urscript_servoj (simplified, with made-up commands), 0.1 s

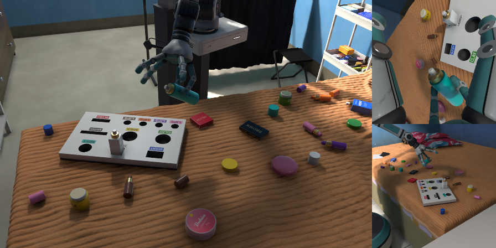R joints 47 20 102 -20 17 -116, 514 -521 884, 38 -56 -74, 18 83 -53, 123, tips 0 -119 127, 110 -36 130, 27 37 146, -25 36 146, -112 -37 129. Torso joints 464. Base. Camera 1252 -1028 1398, -64 49 -59, 61 79 1
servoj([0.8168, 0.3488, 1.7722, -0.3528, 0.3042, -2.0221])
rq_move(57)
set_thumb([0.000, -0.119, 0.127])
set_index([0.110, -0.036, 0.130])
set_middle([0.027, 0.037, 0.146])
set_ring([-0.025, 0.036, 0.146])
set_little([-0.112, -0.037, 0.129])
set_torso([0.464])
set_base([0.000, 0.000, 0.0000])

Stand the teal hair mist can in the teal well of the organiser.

servoj([0.8967, 0.4058, 1.7242, -0.4684, 0.1348, -2.0622])
rq_move(81)
set_index([0.112, -0.036, 0.129])
set_middle([0.015, 0.036, 0.144])
set_ring([-0.013, 0.034, 0.144])
set_little([-0.111, -0.037, 0.130])
set_base([0.000, 0.000, 0.0001])
